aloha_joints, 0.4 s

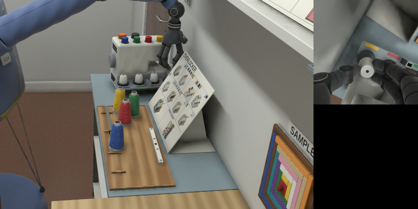R joints 122 -9 -122 66 -69 44 -57, 850 208 151, -1 0 -100, -76 -65 1, 21, tips 0 -22 176, 15 22 177, -15 21 177. Torso joints 469. Base. Camera 786 -1751 905, 1 90 -45, 100 3 8
[2.133, -0.152, -2.131, 1.151, -1.202, 0.771, -0.997, 0.14, 0.000, -0.022, 0.176, 0.015, 0.022, 0.177, -0.015, 0.021, 0.177, 0.469, 0.000, 0.000, 0.000]

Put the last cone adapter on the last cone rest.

[2.102, -0.151, -2.146, 1.175, -1.162, 0.739, -0.963, 0.04, 0.000, -0.012, 0.171, 0.015, 0.014, 0.175, -0.015, 0.012, 0.174, 0.469, 0.000, 0.000, 0.000]
